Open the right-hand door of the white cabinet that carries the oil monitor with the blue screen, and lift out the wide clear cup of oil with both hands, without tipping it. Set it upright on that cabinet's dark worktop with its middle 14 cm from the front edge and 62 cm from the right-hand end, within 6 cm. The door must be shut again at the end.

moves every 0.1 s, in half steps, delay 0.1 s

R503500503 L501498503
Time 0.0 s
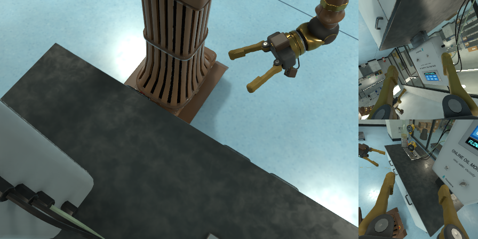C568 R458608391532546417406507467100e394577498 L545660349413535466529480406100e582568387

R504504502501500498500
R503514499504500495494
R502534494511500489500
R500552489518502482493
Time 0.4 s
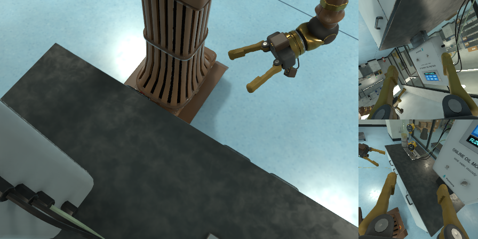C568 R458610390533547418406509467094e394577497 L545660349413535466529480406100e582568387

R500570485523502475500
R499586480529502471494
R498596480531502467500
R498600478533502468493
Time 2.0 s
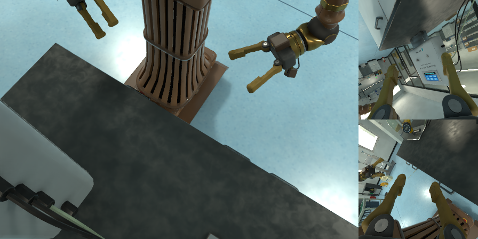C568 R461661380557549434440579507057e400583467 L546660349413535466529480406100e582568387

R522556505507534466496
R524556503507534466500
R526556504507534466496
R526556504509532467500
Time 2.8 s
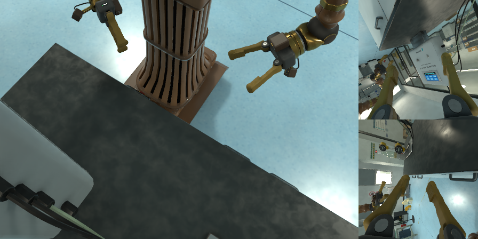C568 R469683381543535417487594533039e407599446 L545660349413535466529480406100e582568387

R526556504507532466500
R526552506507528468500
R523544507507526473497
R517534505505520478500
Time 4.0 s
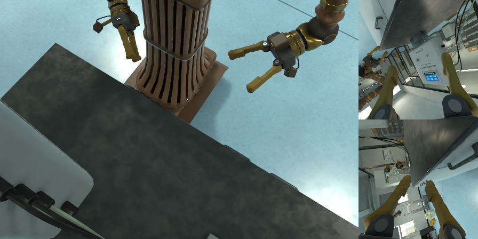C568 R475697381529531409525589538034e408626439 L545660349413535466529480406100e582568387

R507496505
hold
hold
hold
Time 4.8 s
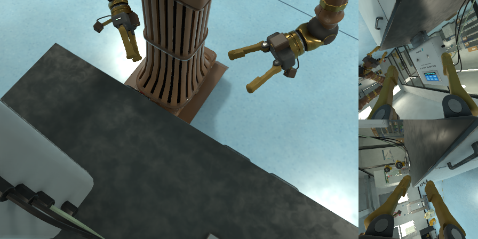C568 R475698382529531409525589538034e408627439 L545661349413535466529480406100e582569387

R503552503e497552503 L503552503e493558484
R503560503e497560503 L503560503e495566481
R504560502e497560503 L503560503e495566481
R504554502e497556503 L503554503e493562484
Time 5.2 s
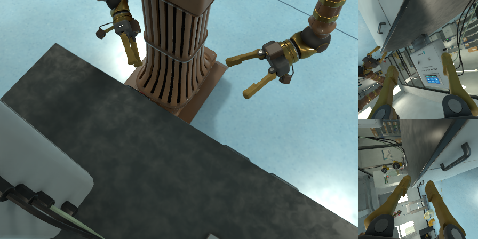C568 R475707382529531409525589538034e408635439 L545671349413535466529480406100e583577387

R501548503e496548505 L503546503e489556489
R501546503e494546504 L503546503e489556489
R501546503e494548504 L503546503e489556489
R501548503e497550503 L503548503e490556487
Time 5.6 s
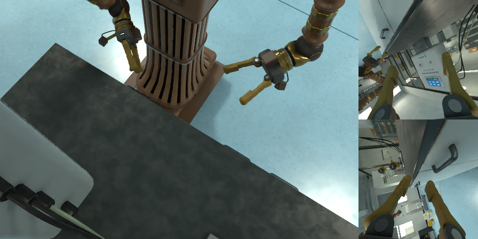C568 R475716382529531409525589538034e408644439 L545680349413535466529480406100e583586386

R503548503e497548503 L503548503e490556487
R503546503e497546503 L503546503e489554489
R503548503e497548503 L503548503e491556490
R502548501e496550505 L503548503e491558490
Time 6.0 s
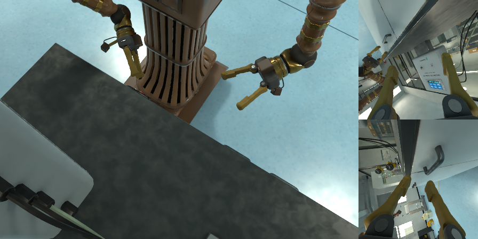C568 R475724382529531409525589538034e409653439 L545688349413535466529480406100e583595386

R502548501e494550504 L503548503e489556489
R502540501e494542504 L503540503e485550494
R503526503e494530504 L504526502e484538496
Re494514504 Le485522494
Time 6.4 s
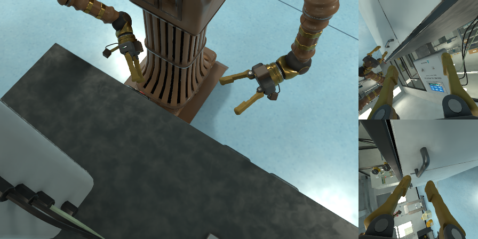C568 R475732381529531409525589538034e408661439 L545696349413535466529480406100e583604386

hold
hold
hold
hold
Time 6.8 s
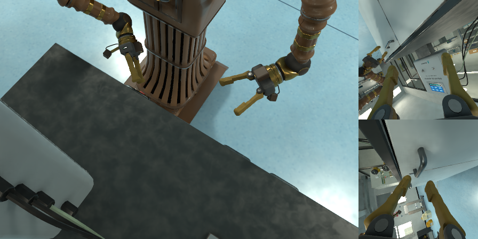C568 R475734382529531409525589538034e408663439 L546697349413535466529480406100e582605387

hold
R503502497
R505504489500500500497
R506508479
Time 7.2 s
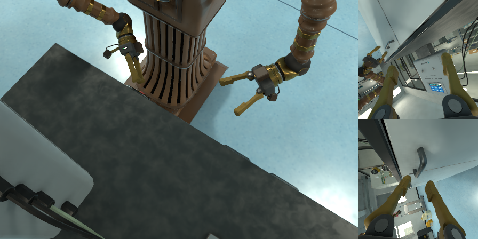C568 R475734381529531409525589538034e408663439 L546697349413535466529480406100e582605387

R507512468
R510516461
R511516457
R511514461
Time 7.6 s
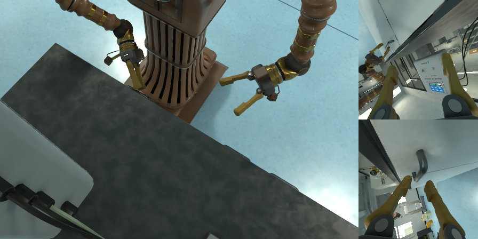C568 R477737375529531409525589538031e410665437 L546698349413536466529480406100e582605387

R508512469
R508508481
R505504489
R504500495
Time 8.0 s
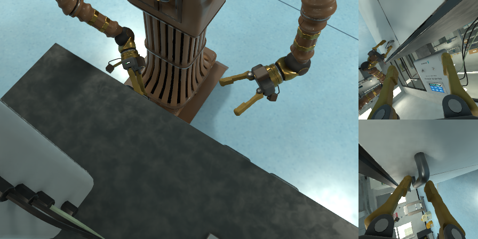C568 R478739370529531409525589538031e413667435 L546698349413536466529480406100e582605387

hold
hold
R503498503498500499469
hold
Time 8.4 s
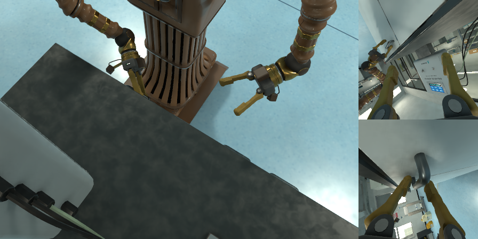C568 R478739369529531409525589538031e414667435 L546698349413535466529480406100e582605387

hold
hold
hold
hold
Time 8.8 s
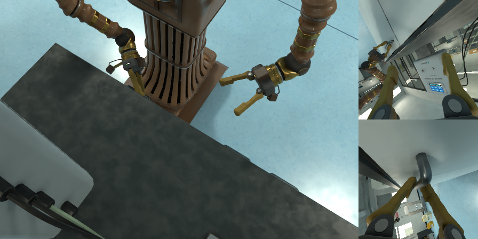C568 R478738369529530409525589537013e414667435 L546698349413535466529480406100e582605387

hold
hold
R504500506500498500500
R506500511500496500500
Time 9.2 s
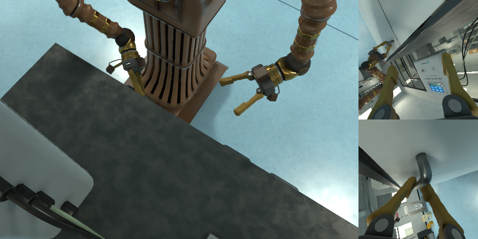C568 R478738369529530409525589537013e414667435 L546698349413535466529480406100e582605387

R511500522500492500500
R517500533500488500500
R525500551500482500500
R529500568500476500500e485498511
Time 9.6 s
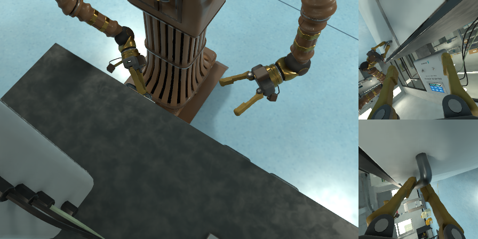C568 R480738372534529411523589538013e413667436 L546698349413535466529480406100e582605387

R533500585500470500500
R531500593500466500500
R529500594500466500500
R522500589500470500500
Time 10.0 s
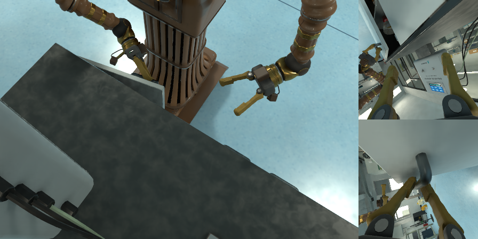C568 R485738386550529418516590542013e410666438 L546698349413535466529480406100e582605387

R517500574502474501500
R513500559502480501500
R510500539500486500500
R507500525500492500500
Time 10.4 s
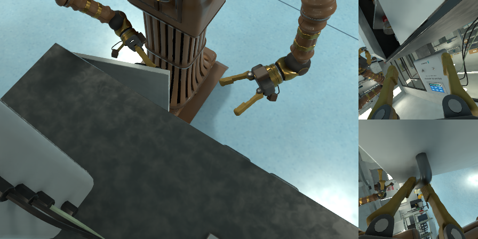C568 R488738398561529427509590544013e405666441 L546697349413535466529480406100e582605387

hold
hold
hold
hold
R505500504
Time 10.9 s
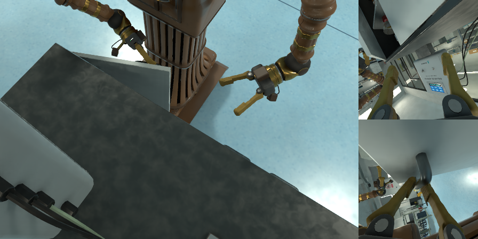C568 R488738400563529428508590544013e405666442 L546698349413535466529480406100e582605387

R504500506500498500500
R505500509
R505500509500498500500
R505500509500498500500
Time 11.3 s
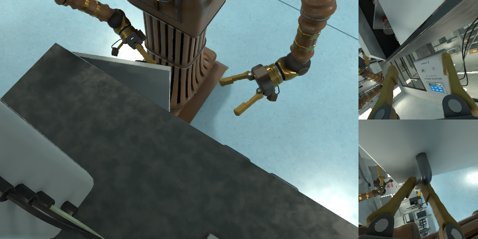C568 R488738401564529429508590544013e404666442 L546698349413535466529480406100e582605387

R505500509500498500500
R505500509500498500500
R505500509500498500500
R505500509500496500500
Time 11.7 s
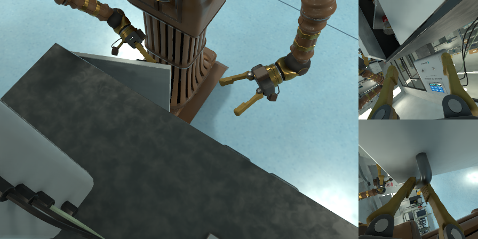C568 R488738402564529429507590544013e404666442 L546698349413535466529480406100e582605387

R505500509
R505500509
R506500511
R501498503500500500500 L501498503
R503498503500498500500
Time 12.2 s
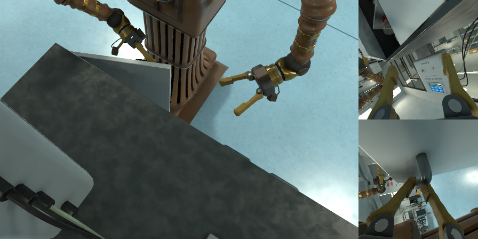C568 R488738403565529430507590544013e404666443 L546698349413536466529480406100e582605387

hold
hold
L503498503
hold
hold
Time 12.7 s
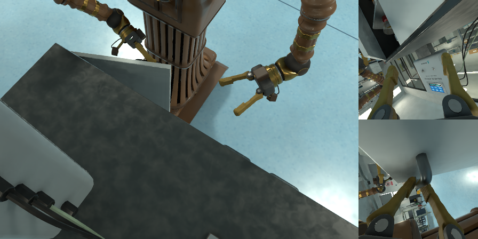C568 R488738403566529430507590544013e403666443 L545697349413535466529480406100e582605387

R505500504
hold
hold
R506500507500498500515
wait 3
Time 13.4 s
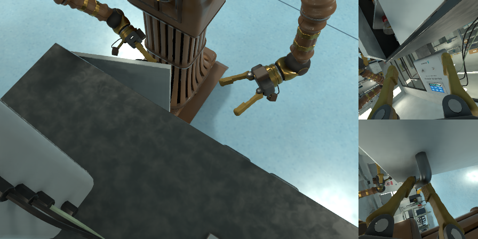C568 R488739403566529431507589544025e404666443 L545697349413535466529480406100e582605387

hold
R500496504 L500502504
R496494509 L497508507497500501490e484516476
R489492517 L493518512495502502500e488526467
R483490526 L487530516493502501484
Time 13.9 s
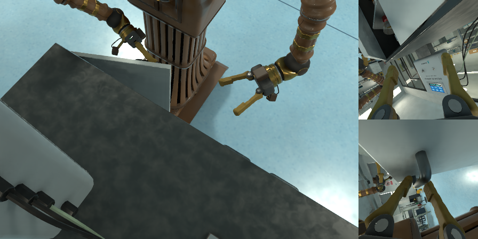C568 R488738403566529431506589544028e403666443 L545698349413535466529480406100e581606387

R478480528 L481544520492504503500
R473468528499498502500 L475554524490504504488
R472448517498494506500 L471566529488504504500
R473430502497488507500 L467572534485506505487
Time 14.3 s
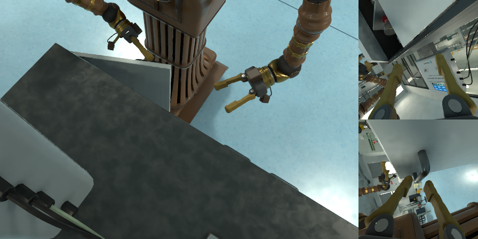C568 R484735408566530431506590544028e399662447 L541705352411532466527476407070e585613381

R476408486495486511500 L463580537483506504500
R479392472497482514500 L461586538483508504486e545618453
R482382465496480516500 L460588540483508504500e544628462
R484378461496480516500e497396570 L460588540483508506490
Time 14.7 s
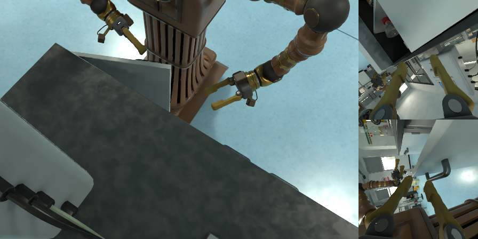C568 R479721406569533436497590543028e396643454 L534719358409526466525468409048e594630374

R486388464495480513500e492428568 L463582539485506505500
R487400469495482511500e494452558 L467572534485506505496
R488424476496488509500e496470537 L477556525488504502500
R492446484497492507500e504478517 L484538517491504501500
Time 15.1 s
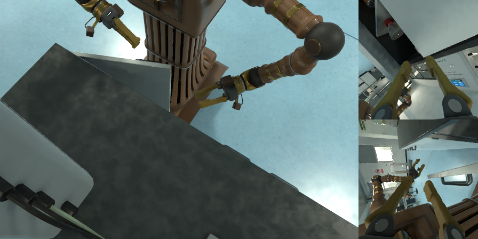C568 R475701399574537444484591539028e397625467 L527734364407519467523460411034e604653372

R499470491e510486497 L493522512
Re510496487
L500502504
hold
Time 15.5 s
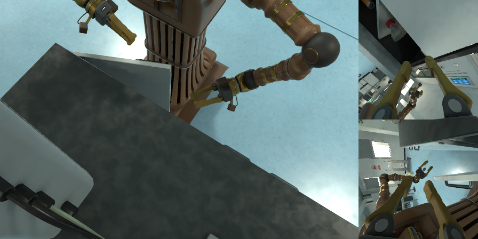C568 R473694396575539446480590538028e396622472 L525740366407517468522456413034e606662372

hold
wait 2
L503496503
R506502502 L505494504
hold
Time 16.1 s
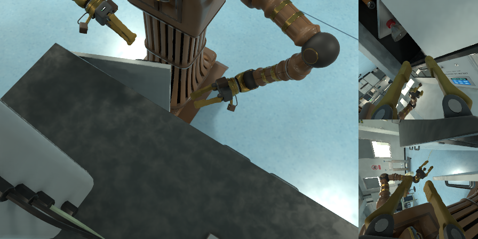C568 R473694396575539446480590537028e396622472 L524740366407517468522457413034e605662372

hold
R505500504
hold
hold
R506500502497500501500
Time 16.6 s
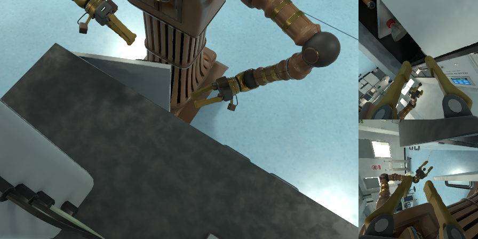C568 R473694396575539446480590537028e396622471 L525739366407517468522457413034e606661372

R510500502493496506500
R514498502483488510500
R519494501472478517500
R525492502460470523500
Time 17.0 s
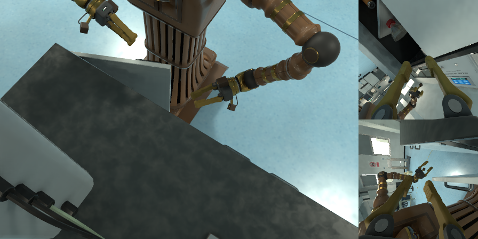C568 R474693396576539448474592531028e397622471 L525739366407517468522457413034e606661372

R529492503450460532500e521500465 L502498501
R536492506439450538500
R540496508429440542500
R544500514419432545500
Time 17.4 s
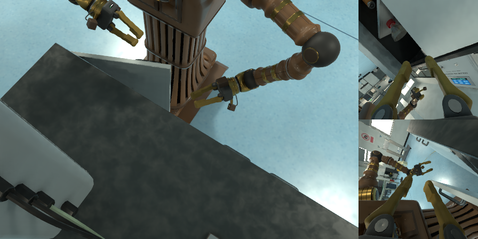C568 R479692396581539456453588492028e398622468 L525739366407517468522457413034e606661372

R544504518411422548500
R543512522404414550500
R540520525400406550500e542502446
R532530528397398551500e539506447
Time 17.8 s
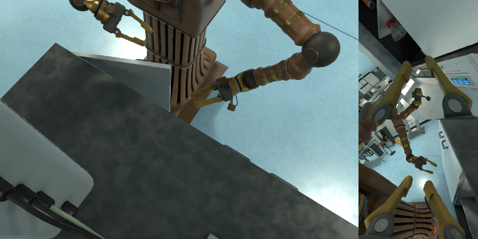C568 R485693398586543472450557435028e404620462 L525739366407517468522457413034e606661372

R523538529395390550500e542508446
R511546526396384548500e545508447
R501552520399378547500e545512447
R487554510404376545500e545514449
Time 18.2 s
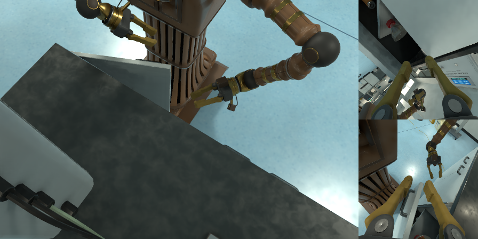C568 R490700403579561498510484402028e411619455 L525739366407517468522457413034e606661372

R477554499410374545500e545516449
R469552487417374546500e544518451
R463548474425376545500e542520455
R457540463432378544500e541522458
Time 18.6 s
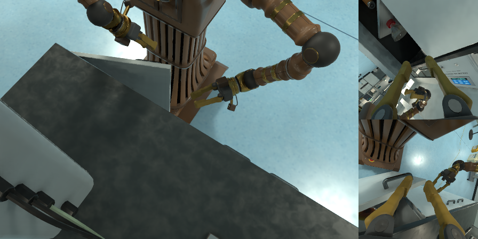C568 R486709403559580511572454448028e419618448 L525739366407517468522457413034e606661372

R456532454441384545500e537522461
R457522448450392544500e534522464
R462512446457402543500e531524465
R467506443464414540500e527524470
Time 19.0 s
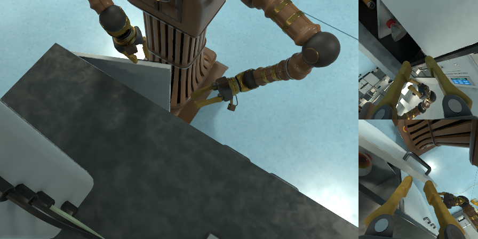C568 R477716394523597507591476535028e427619443 L525739366407517468522457413034e606661372

R472500446470424535500e524524473
R477496452475436531500e518524477
R482494460481450527500e513524479
R489492469485462522500e508524481
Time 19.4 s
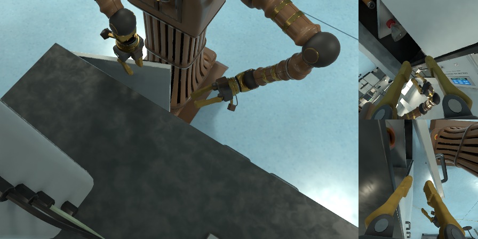C568 R472716384502600495567502574028e433620440 L525739366407517468522457413034e606661372

R493494480490476515500
R497496490494488509500
hold
hold
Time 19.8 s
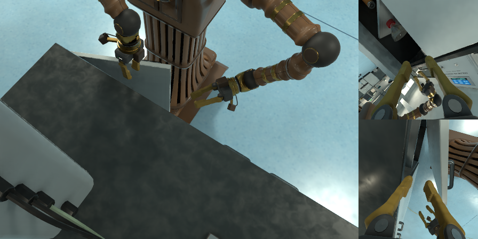C568 R471715380495599489555512583028e435620439 L525739366407517468522457413034e606661372

hold
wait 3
R502496505
hold
hold
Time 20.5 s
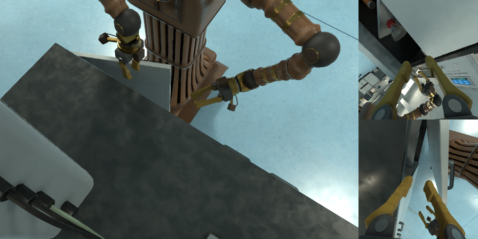C568 R471715380494599489555512582028e435620439 L525739366407517468522457413034e606661372

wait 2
L500498504498502499500
L492498514497508497500e487498490
L479502530490522492500e483500489
L463506550482538486500e480496485
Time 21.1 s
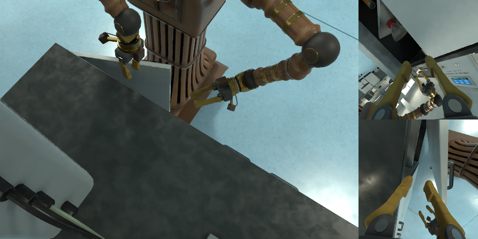C568 R471715380495599489555512582028e435620439 L524739367406517470520456413034e605661372

L453512567473554481500e473498482
L452518582462566476500e466494477
L457528588449578471500e459494474
L468540584436586467500e454488470
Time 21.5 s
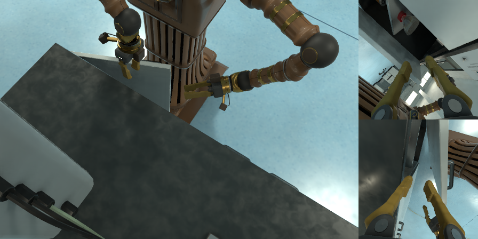C568 R471715380495599489555512582028e435620439 L516742377403525494491443418034e604661371

L481550568422588464500e447488470
L492556542410588466500e442484468
L495556511403584467500e441488470
L495550476399578472500
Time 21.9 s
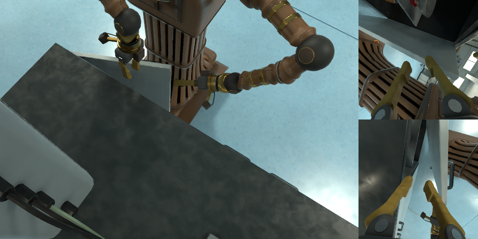C568 R471715380494599489555512582028e435620439 L511750390417549526445423467034e600660368

L489540448400568476500
L484524429404556482500
L477508424412546488500
L476496427424534491500e448490479
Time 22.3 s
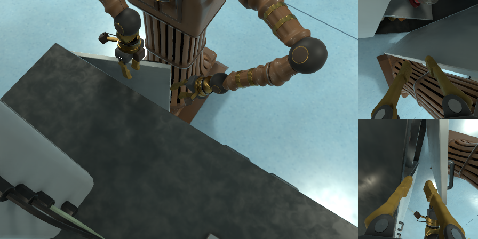C568 R471715380495599489555512582028e435620439 L509757384435573522434432532034e594658365

L477490441440524493500e452490480
L482488458460514497500
L491492479
L500496494492502499500
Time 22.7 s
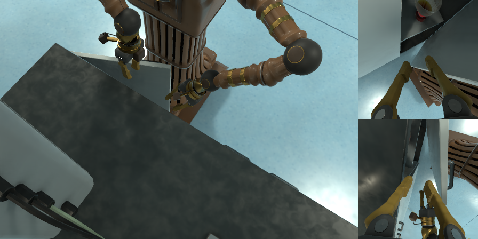C568 R471715380495599489555512582028e435620439 L505757372442582501442459570034e590657364

hold
hold
hold
hold
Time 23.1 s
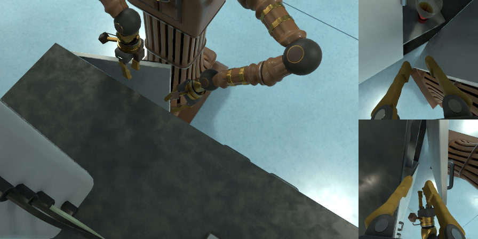C568 R471715380495599489555512582028e435620439 L504756370443582497443463574034e590657364

hold
hold
L503502503
hold
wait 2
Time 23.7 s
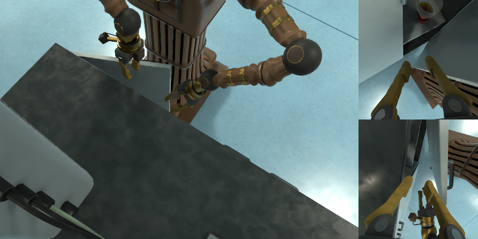C568 R471715380495599489555512582028e435620439 L504756370443582497443463574034e590658364

L493504501499498502500
L481510499499496502500
L464520494497492501500
L447528491497488501500
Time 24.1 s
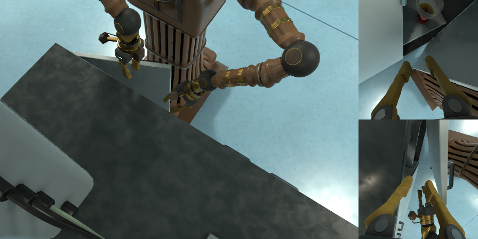C568 R471715380495599489555512582028e435620439 L503757369442582496442463573034e590659363

L430538487497482503500
L418544484494480504500
L410548483494478504500
L407550484494478504500
